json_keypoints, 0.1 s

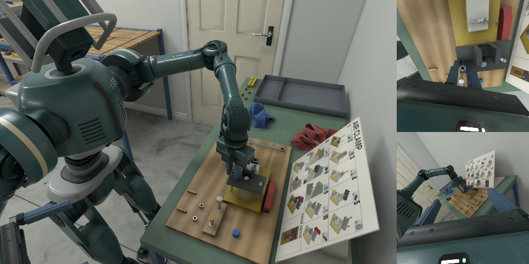R 293 -302 1148, 57 82 -7, 77 -57 -30, 110. L 478 114 970, 0 -1 -100, 92 -38 0, 19. Base. Camera 600 -424 1542, -33 73 -60, 92 39 -3
{"right": {"points": [224.3, -400.0, 1156.8, 243.3, -265.3, 1168.0, 343.1, -338.9, 1129.0]}, "left": {"points": [478.0, 114.4, 1089.9, 496.2, 106.3, 970.0, 460.0, 121.2, 969.9]}, "base": [0.0, 0.0, 0.000]}

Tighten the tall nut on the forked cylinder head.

{"right": {"points": [224.2, -400.0, 1157.0, 243.2, -265.3, 1168.1, 343.0, -338.9, 1129.1]}, "left": {"points": [478.1, 114.6, 1089.8, 496.9, 108.4, 969.8, 459.3, 119.5, 969.7]}, "base": [0.1, 0.0, 0.000]}
